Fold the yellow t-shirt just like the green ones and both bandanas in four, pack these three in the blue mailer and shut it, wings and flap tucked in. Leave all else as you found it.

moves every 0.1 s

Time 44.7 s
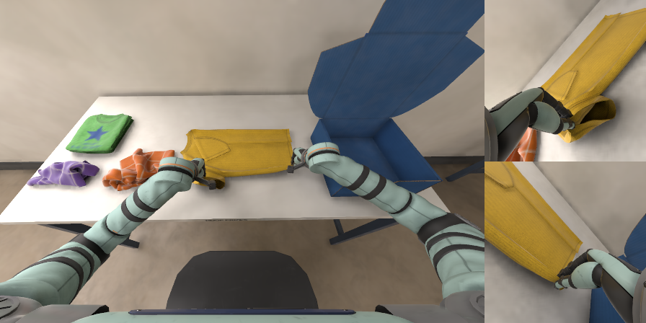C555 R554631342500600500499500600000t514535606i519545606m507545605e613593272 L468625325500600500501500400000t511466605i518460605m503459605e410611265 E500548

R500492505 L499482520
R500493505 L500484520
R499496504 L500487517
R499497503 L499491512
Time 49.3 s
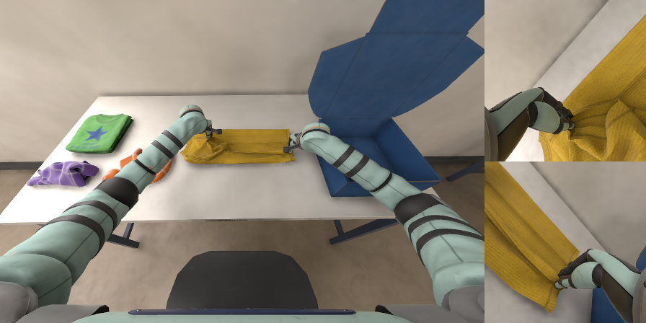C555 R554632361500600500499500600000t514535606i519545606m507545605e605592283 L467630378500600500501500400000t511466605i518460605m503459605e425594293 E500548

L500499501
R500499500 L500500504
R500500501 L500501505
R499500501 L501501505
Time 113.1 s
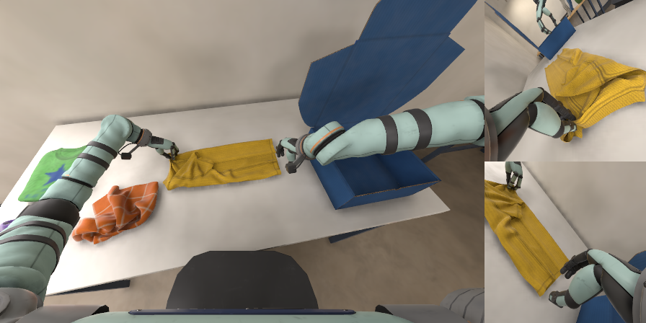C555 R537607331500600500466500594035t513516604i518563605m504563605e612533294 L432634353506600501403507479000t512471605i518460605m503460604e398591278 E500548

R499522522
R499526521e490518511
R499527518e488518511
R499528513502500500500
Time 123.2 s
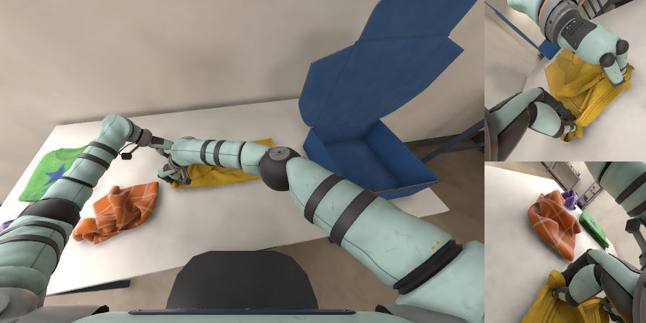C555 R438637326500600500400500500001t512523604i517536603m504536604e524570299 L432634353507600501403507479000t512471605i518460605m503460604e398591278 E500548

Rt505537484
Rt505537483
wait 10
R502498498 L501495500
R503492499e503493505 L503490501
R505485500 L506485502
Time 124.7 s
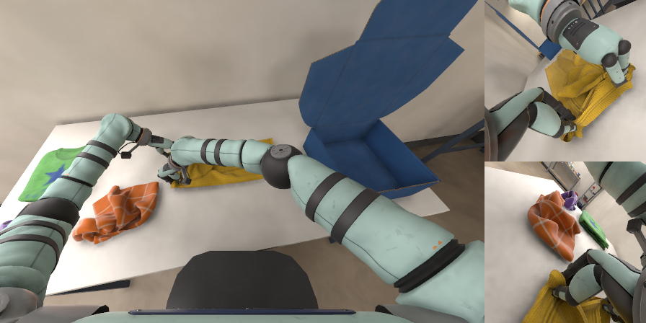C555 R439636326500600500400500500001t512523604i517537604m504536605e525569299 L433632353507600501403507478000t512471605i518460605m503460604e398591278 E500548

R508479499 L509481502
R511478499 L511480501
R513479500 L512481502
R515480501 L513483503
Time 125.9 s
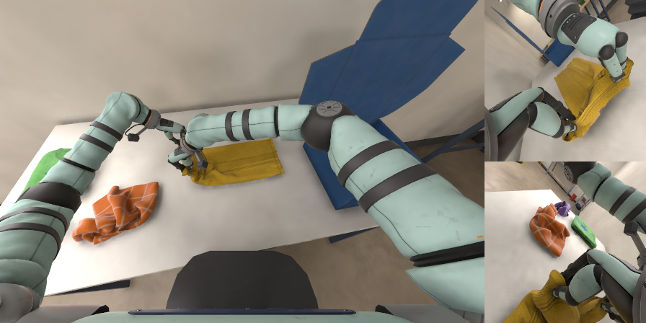C555 R453619329500600500400500500001t512523604i517536603m504537605e543553311 L446616357506600501403507479000t512471605i518460605m503460604e400585285 E500548

hold
R504493499 L505493500
R508487500 L509487501
R511483501 L512482501
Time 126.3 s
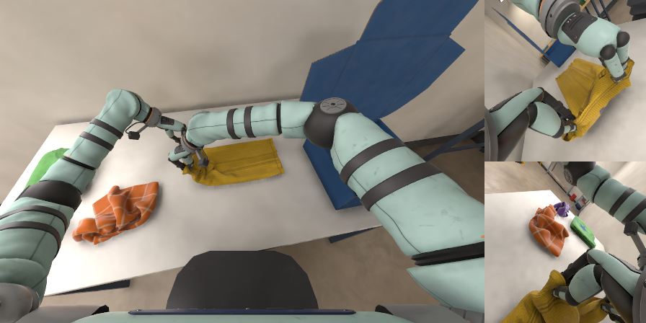C555 R455617329500600500400500500001t512523604i517536603m504537605e546551311 L448614357507600501403507478000t512471605i518460605m503460604e400584286 E500548

R513480501 L514479502
R515477501 L517476503
R517475502 L520474503
R519475503 L521474503
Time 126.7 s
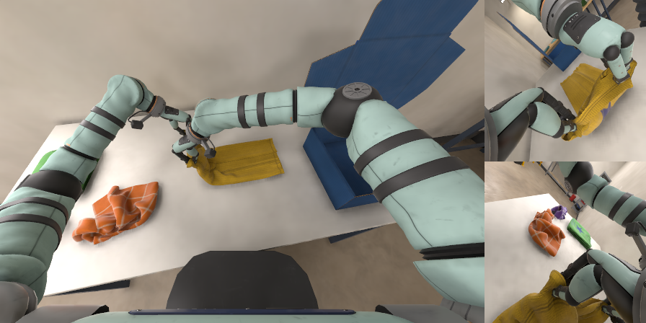C555 R461607330500600500400500500001t512523604i517536603m504537605e552545313 L455604359506600501403507478000t512471605i518460605m503460604e402579290 E500548

R520476502 L522475504
R521477502 L523476504
R522478503e518487500 L523477503
R523479503 L524478503
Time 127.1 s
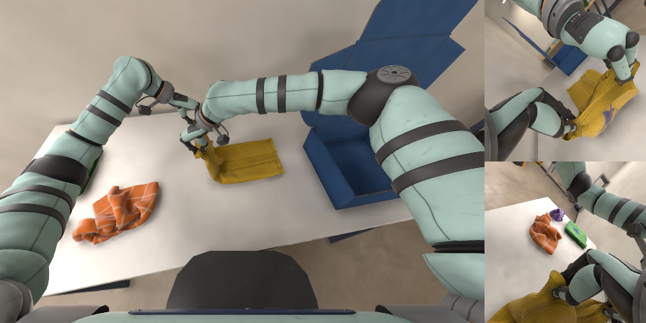C555 R470598332499600500400499500001t512523604i517536603m504537605e561539313 L464594361506600501403506479000t512471605i518460605m503460604e406574296 E500548

R524479503 L524478504
R523481503 L523480504
R521484502 L522483503
R518487502 L518487502
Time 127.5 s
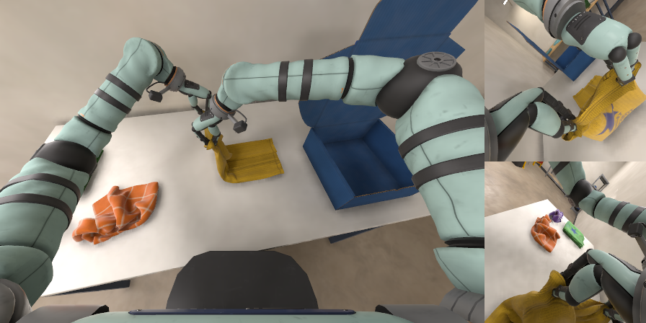C555 R479590334499600500400499500001t512523604i517536603m504537605e571535312 L474586363506600501403506479000t512471605i518460605m503460604e413569302 E500548

R514490501 L513490501
R507494500 L507493500
hold
hold
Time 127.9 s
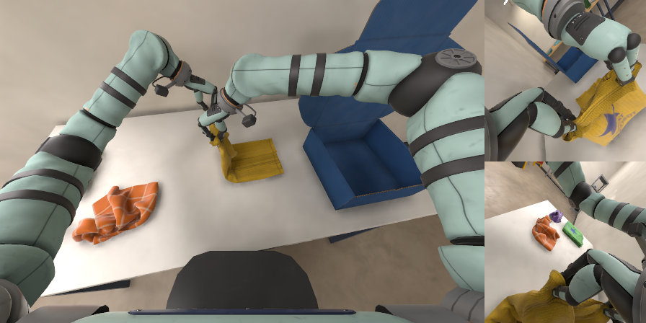C555 R483587335500600500400500500001t512523604i517536603m504537605e574534311 L478584364506600501403506479000t512471605i518460605m503460604e415567303 E500548

R500499498
hold
hold
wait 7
R499498498 L499498499
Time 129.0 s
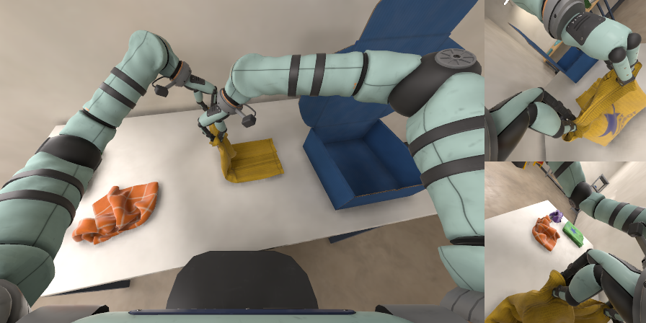C555 R483588335500600500400500500001t512523604i517536603m504537605e574534311 L477584364507600501403507478000t512471605i518460605m503460604e415567303 E500548

R496498497500499500500 L495498498 B501497498
R491499496 L490499496 B502494495
R489499496500499500500 L488499496500499500500 B502492493
R487499495500498500500 L484498495500498500500 B502491491
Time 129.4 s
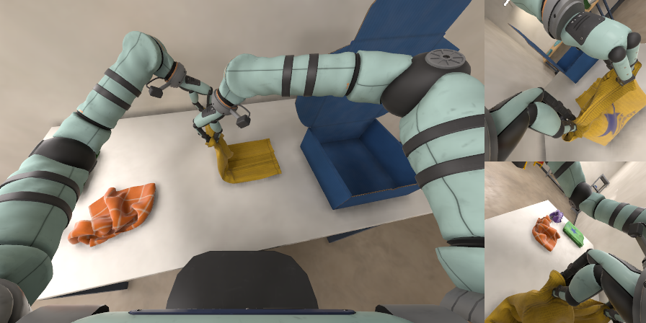C555 R480588334500600500400500499001t512523604i517536603m504537605e571534312 L474584363507600501403507478000t512471605i518460605m503460604e413568302 E500548

R483498494501498500500 L480498493500498500500e487505491 B503489490
R479498492501498500500 L477498492500498500500 B503487489
R478499492500498501500 L476499492500498500500 B503486488
R478499492500498501500e477501500 L476498492500497500500 B504486487
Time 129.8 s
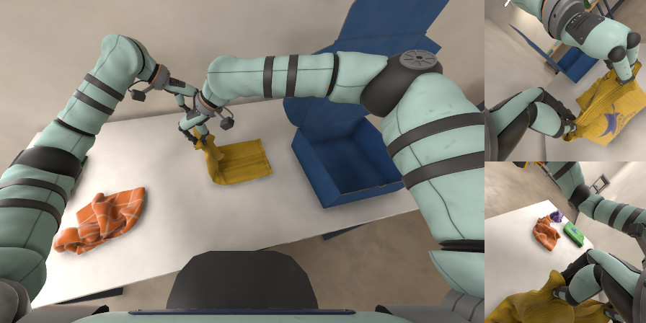C555 R471588332500600500400500495001t512523604i517536603m504537605e563535312 L465584360507600502404507475000t512471605i518460605m503460604e406569297 E500548

R479498492500497500500 L476498492 B504486487
R480498492 L476498492500498501500 B503486488
R481499492500498500500 L479498492500498500500 B503487489
R484498493 L483498493500498500500 B503489491
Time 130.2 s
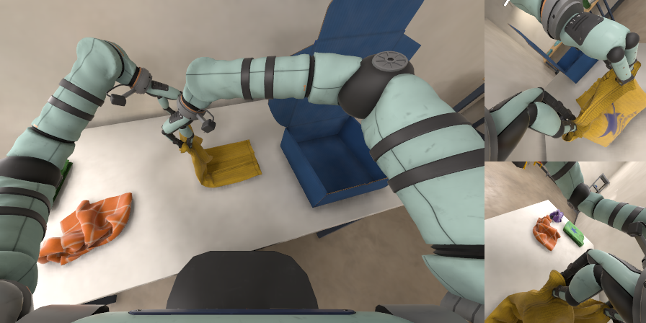C555 R461588329500600500400500492001t512523604i517536603m504537605e553535312 L454584357507600502404507471000t512471605i518460605m503460604e398569292 E500548

R487498494501499501500 L486498494 B502492493
R491499495501499501500 L489499496499499500500 B501494495
R495499496 L493498497 B501496496
R499498498 L498498498
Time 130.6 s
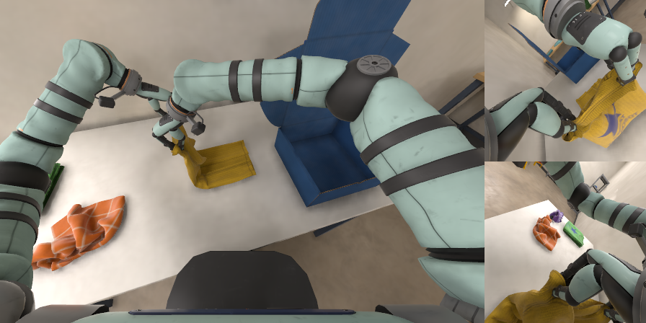C555 R456588327500600500401500490001t512523604i517536603m504537605e548535312 L448584355507600502405507469000t512471605i518460605m503460604e394569289 E500548

hold
hold
hold
hold
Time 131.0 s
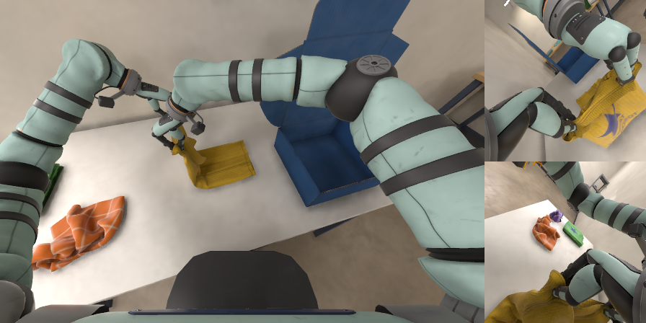C555 R456588327500600500401500490001t512523604i517536603m504537605e549535311 L448584355507600502405507469000t512471605i518460605m503460604e394569289 E500548

hold
R506501500 L506501500
R510504501 L510504502
R514507503 L514507504
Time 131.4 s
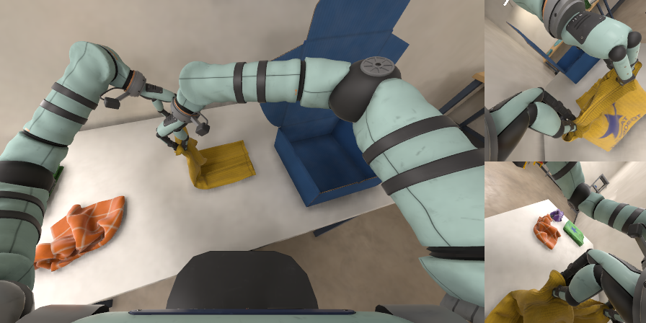C555 R458589328500600500401500490001t512523604i517536603m504537605e551536312 L450586356507600502405507469000t512471605i518460605m503460604e395570290 E500548

R518509504 L518509504
R520510505 L520511505
R521512505 L522512506
R521513504 L522513505
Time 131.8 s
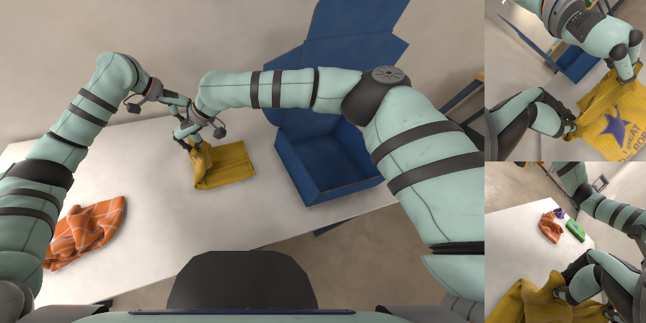C555 R467595331499600500400500490001t512523604i517536603m504537605e558540313 L459592359507600501405507469000t512471605i518460605m503460604e401573293 E500548

R522513505 L522514505
R521514505 L521514505
R520514505 L521515505
R520514505 L520515506
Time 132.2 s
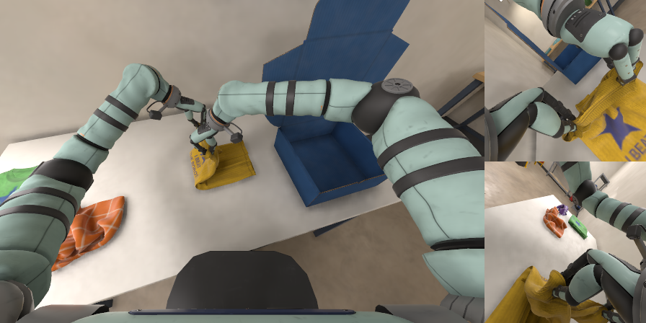C555 R475602334499600500401500490001t512523604i517536603m504537605e565545313 L468599362507600501405507469000t512471605i518460605m503460604e407577295 E500548

R520515504e513509499 L520515505
R520515504 L520516505i495524485
R519515504 L519516505
R518516505 L519517504
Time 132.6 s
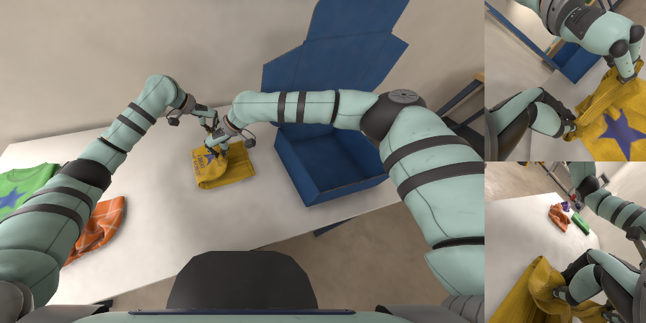C555 R484610336500600500401500490001t512523604i517536603m504537605e571549313 L476607365507600501405507469000t512471605i518460605m503460604e414581298 E500548

R518517504 L518518504
R518517504 L517518505501500501500
R517517504 L517517505
R517517504 L517518504
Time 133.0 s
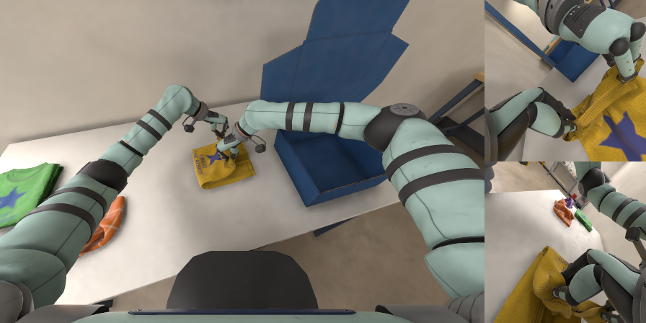C555 R491618339500600500401500490001t512523604i517536603m504537605e576555311 L484616367506600502405506469000t512471605i518460605m503460604e422584299 E500548

R517518504 L517518504
R517518504 L517518504
R516516504 L516519504
R514515503 L515517503
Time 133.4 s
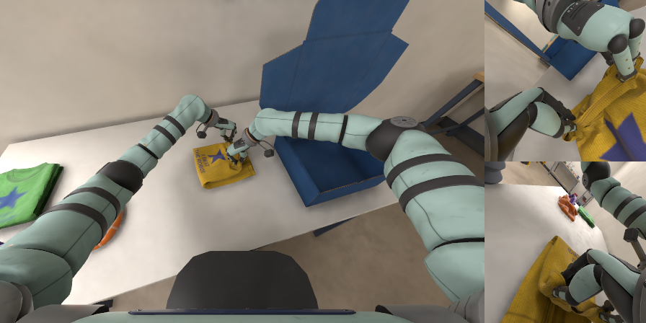C555 R497625341500600500401500490001t512523604i517536603m504537605e580561310 L490624369506600502405506469000t512471605i518460605m503460604e430586300 E500548

R513514503 L513515502
R510510502 L510512502
R507507501 L507509501
R504503500
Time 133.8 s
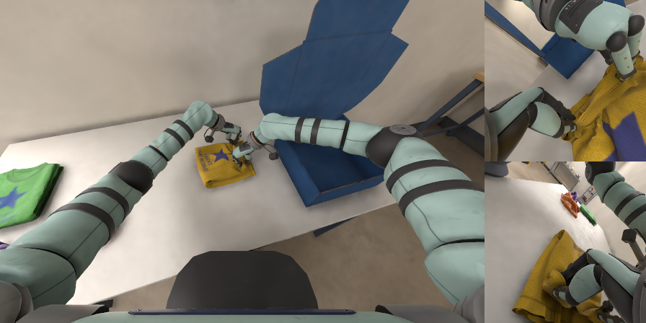C555 R502631342500600500401500490001t512523604i517536603m504537605e582565308 L495631371506600502405506469000t512471605i518460605m503460604e436587301 E500548

L500500499
hold
hold
R497502497 L500501499
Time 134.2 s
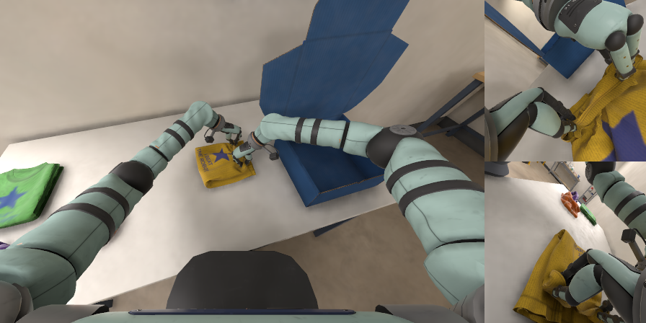C555 R502631342500600500401500490001t512523604i517536603m504537605e583565308 L495631371506600502405506469000t512471605i518460605m503460604e436587301 E500548

R494504496e493501502 L500503499
R496502497 L500502499
hold
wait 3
R501499499t505534485i497484490m501492494 Lt505466482i496521488m501508495
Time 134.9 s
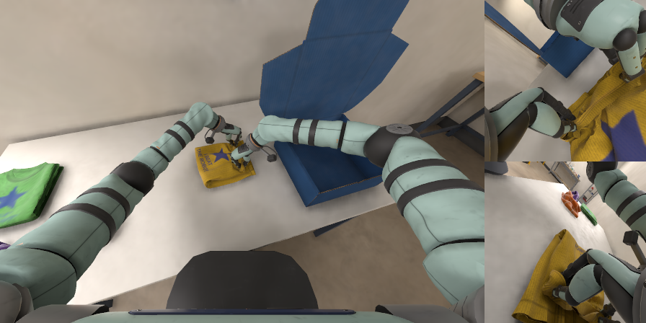C555 R501632342500600500401500490001t512523604i517536603m504537605e581565309 L495632371506600502405506469000t512471605i518460605m503460604e436587301 E500548

R502499499t503519494i500499498m500505499 L501498499t503483492i498505496m501497499
R503499499t501501500i500519503m500516501 L503498500t501504499i500486501m500488500
R504499499t501494500i501523501m500525502 L504499500t501512500i500481501m499485501
R504498500t500490501i499521500m500521500 L504499500t501515501i500480500m498483501
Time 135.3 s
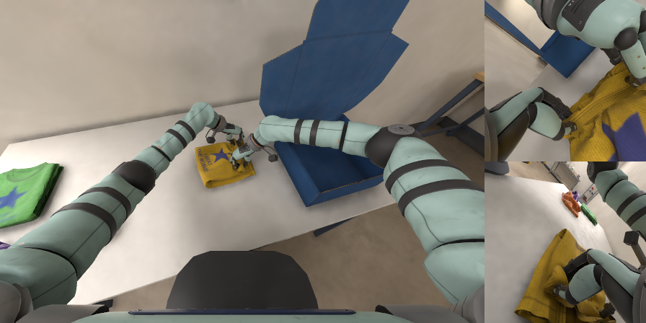C555 R502632342500600500401500490014t513525604i518551606m503552606e582565308 L496633371506600502405506469011t513473604i518449606m504449604e438587301 E500548

R504498500t500491500i499512499m500511499 L504498499t500513500i500488499
R505499499t500496500i499504500m500502499 L503498499t500505500i500496500m499495500
R504499499t500499500i500499500m500499500 L503498500t499500500
R504498500 L504498500t500499500i500501500
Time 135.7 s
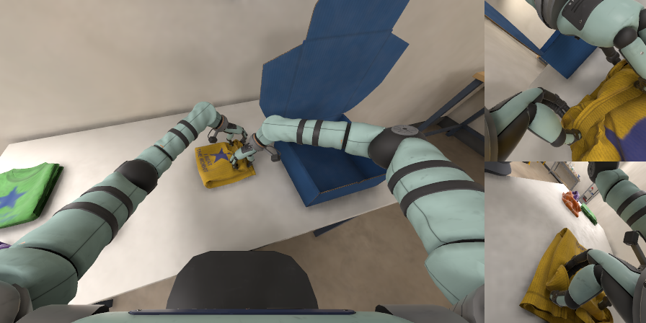C555 R504632342500600500401500490033t513517604i517562605m503562605e584565308 L498632372506600502405506469033t513484604i518438606m503439605e439586301 E500548

R504498500 L504498499t500499500i500501500
R503498499t500502500i500501500 L503498499t500499500
R503498499t500507499i500497500m500498500
Rt501512498i500493499m500496499
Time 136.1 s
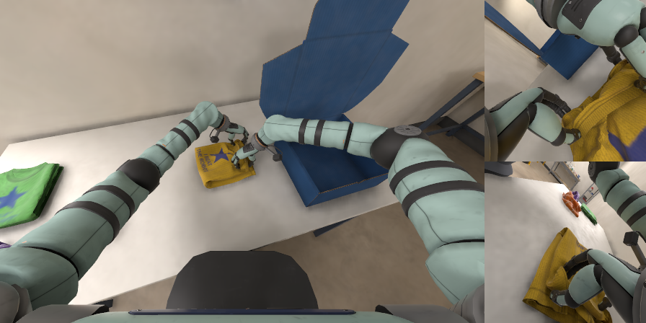C555 R505632342500600500401500490031t513518604i518561605m503562605e585565307 L499633372506600502405506469032t513483604i518439606m503439605e440586302 E500548

R500499499t501513498i500492499m500496499
Rt501507499i500495499m500497499
Rt500501500i500499500m500498500
Rt500498501
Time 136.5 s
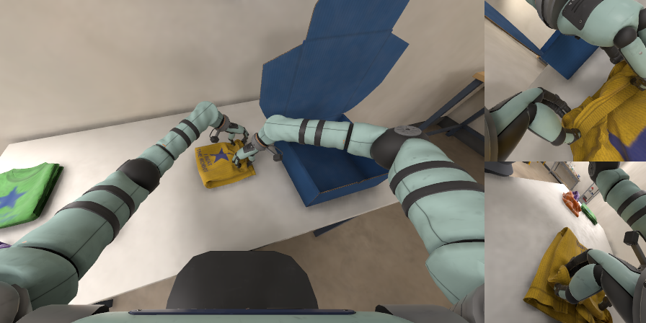C555 R505632342500600500401500490014t514529603i518554604m503557604e585565307 L499632372506600502405506469031t513482604i518439606m503439605e440586302 E500548

R501498499t499497501i500501501 L501498499
R504498500t499497501 L505499499500499499500
R509499501m500499501 L509499500500498499500
R515500502i500501500 L513499502501498500500
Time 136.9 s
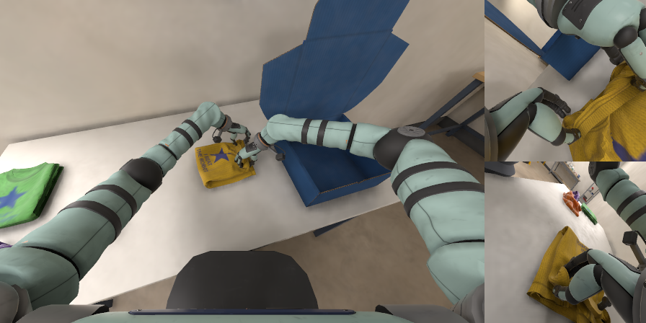C555 R508633343500600500401500490017t513526604i518555605m503557605e586565307 L502633373507600502406507468031t513482604i518439606m503439605e442586302 E500548

R518500503t500499500 L518499502501497500500
R520500503 L519500502500497499500
R519500503t500499500 L518499502500497499500
R514500502 L513499501
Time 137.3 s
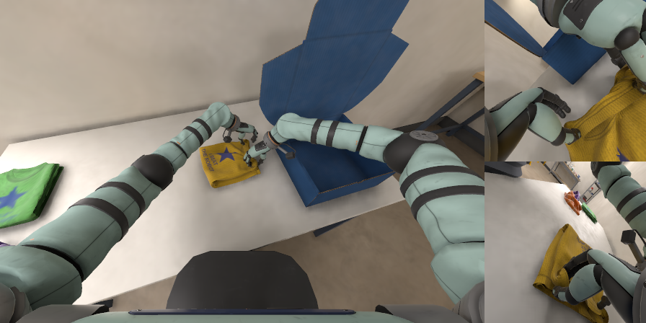C555 R516633345499600500401500490019t513525604i518556605m503556605e591566305 L510633374507600502407508464031t513482604i518439606m503439605e449583303 E500548

R508500500 L508499500501498500500
R504499500
hold
hold
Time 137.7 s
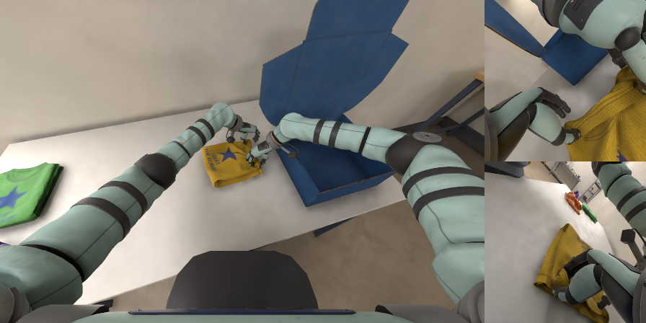C555 R518633345500600500401500490019t513524604i518556605m503556605e593566304 L512634375507600503408508463031t513482604i518439606m503439605e451583303 E500548

hold
Rt500499501
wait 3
R499496499 L498495498t500501500i500499500m500499500
R499492499t500499500i500501501m500501500 L499492498t499507500i500494500m500493500
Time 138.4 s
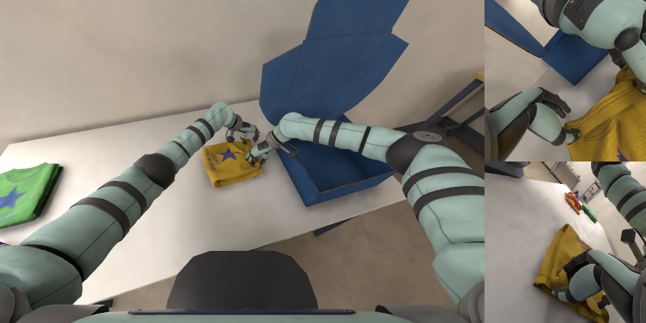C555 R518633345500600500401500490020t512523605i518556605m503556605e592566304 L511633375507600503408508463031t513483604i518439606m503439605e451583303 E500548

R500489498t500494500i500506501m500506500 L499488498t500507500
R500487498t500489500i500510500m500510500 L499486497t500505500
R500486497t500489500i500510500m500510500 L499486497
R500486497500502500500m500506500e502489502 L498486497500499500500
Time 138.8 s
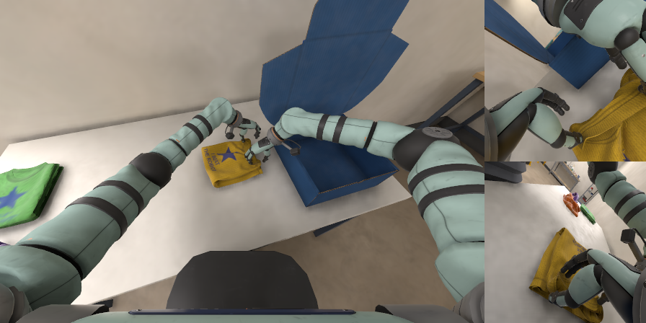C555 R518628345500600500400500490040t512513605i518566606m503566606e594563304 L511627374507600503408508462044t513489605i518433606m503432605e449582304 E500548

R499486497500503500500 L497486496500498500500
R498487495500504500500 L495486495500497500500
R498487494500505500500 L492487495499497501500
R498488493499504500500 L491488494499497501500
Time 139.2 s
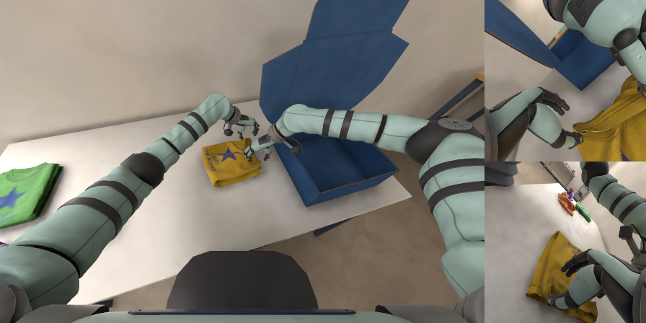C555 R518622343500600500400500497044t512511605i518568606m503568606e596558304 L509622373506600503409507458044t513489605i518433606m503432605e444583304 E500548

R498491494500503500500 L493490495500498500500
R498494495500502500500 L494494496500499500500
R499496497 L497496497500499500500
hold
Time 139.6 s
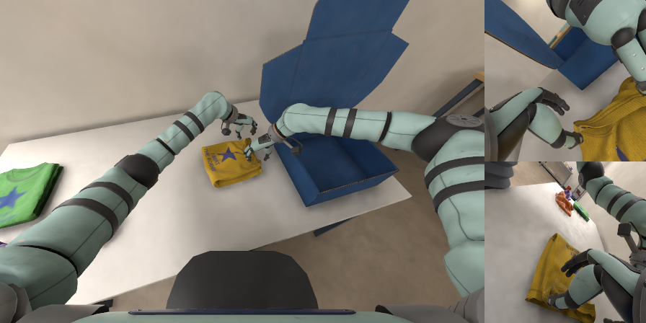C555 R517620342500600500400500499044t512511605i518568606m503568606e597555304 L507620372506600504410507456044t513489605i518433606m503432605e440584303 E500548

hold
hold
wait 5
R500497497500502500500 L499498498t500496500i500503500m500503500
R501494494500503500500 L499499496500500499500t500494500i500505500m500505500
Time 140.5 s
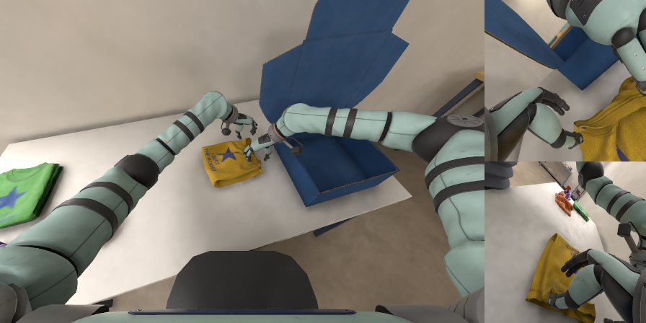C555 R517620341500600500400500501044t512511605i518568606m503568606e598555304 L507620372506600503410507456043t513488605i518433606m503432605e440584303 E500548

R502492491500504500500 L499499495501500498500t500494500i500505500
R503491489500504500500 L500499495t500495500i500506500m500505500
R503490488500505500500 L500500494501500498500t500496500m500505500
R503490487500506500500 L500500494501500498500t500496499i500504499m500501500
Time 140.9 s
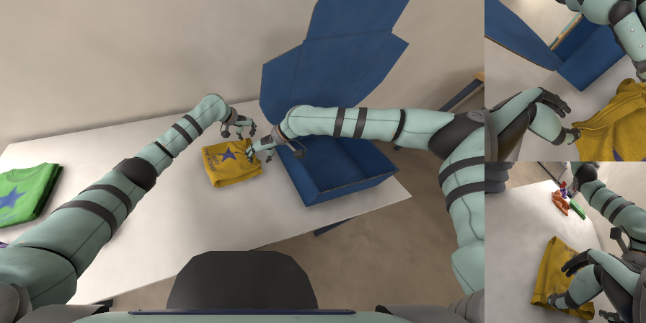C555 R518617337500600500400499507044t512511605i518568606m503568606e602551302 L507621370509600505411510456029t513482605i518440606m503439605e438586302 E500548

R504490487500506500500 L499501495501500498500t501485497i499510498m501505499
R504489486500506500500 L500502495501500498500t500498500i500502500m500501500
R504489486499507500500 L500505495501500497500t501492498i500505499m500504499
R504490487499507500500 L500508495501500497500t499507502i500495501m500499501
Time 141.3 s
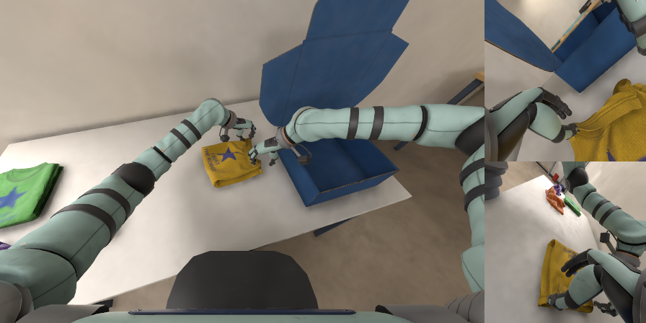C555 R520613332499600501401499516044t512511605i518568606m503568606e606545299 L507622369511599506411513456018t513474603i517446605m503442605e436589300 E500548

R504491488500506499500 L500510496501500498500t500506501
R504492488500505499500 L500510497501500498500i500495501
R503493490500505500500e504491496 L500510497t500503500
R502494493e501493498 L500507498501500499500
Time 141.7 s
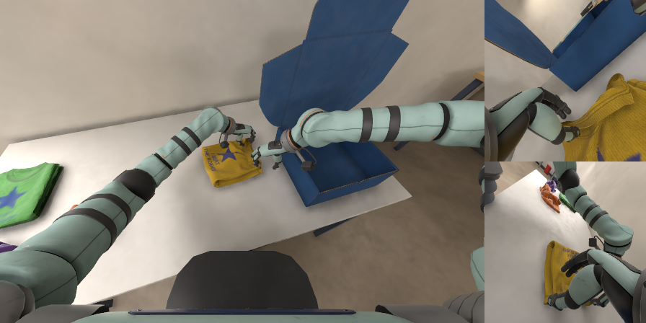C555 R522610327500600500404500526044t512511605i518568606m503568606e609541297 L508628368515599507411516457026t513480604i517442605m504441606e436592298 E500548

R500496496500501500500 L499503498
R499498498
hold
hold
hold
